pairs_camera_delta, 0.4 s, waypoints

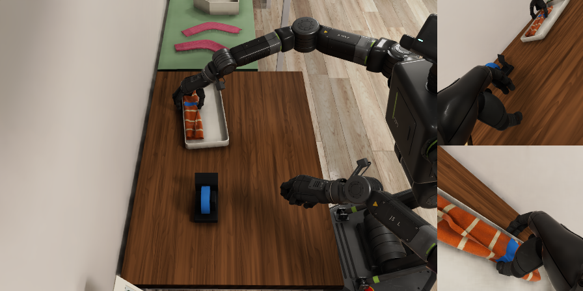R -109 -148 1567, -14 68 72, -99 -4 -16, 59, tips 15 10 124, 24 84 126, 6 84 126, -10 40 66, -21 39 60. L 221 150 1182, -21 55 81, 85 51 -12, 43, tips 15 -18 124, 24 -75 125, 6 -76 125, -10 -40 66, -22 -39 59. Base. Camera 1078, -1 -68 -74

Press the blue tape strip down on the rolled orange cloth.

R: position x=-1 y=+3 z=+1 rotation rx=+0.3 ry=+2.6 rz=-2.4 grip=+3 thumb thumb_x=+0 thumb_y=-3 thumb_z=+0 index index_x=+0 index_y=-1 index_z=+0 middle middle_x=+0 middle_y=+0 middle_z=+0 ring ring_x=+0 ring_y=+0 ring_z=+0 little little_x=+0 little_y=+0 little_z=-1 | L: position x=+0 y=+0 z=+0 thumb thumb_x=+1 thumb_y=+0 thumb_z=+0 index index_x=+0 index_y=+0 index_z=+0 middle middle_x=+0 middle_y=+1 middle_z=+0 ring ring_x=+1 ring_y=+0 ring_z=+0 little little_x=+1 little_y=+0 little_z=-1 | base forward=+0 left=+0 turn_left=+0.0
